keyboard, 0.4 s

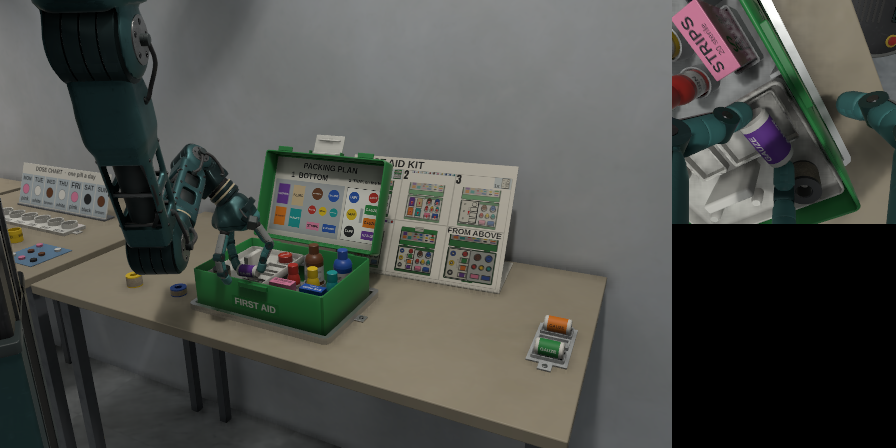R -209 481 1116, 7 100 -3, -100 7 -3, 68, tips 0 -37 153, 46 27 153, -32 18 154. Base. Camera 1391, -1 33 94, 100 3 0

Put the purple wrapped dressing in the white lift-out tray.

> a1 f4 x3
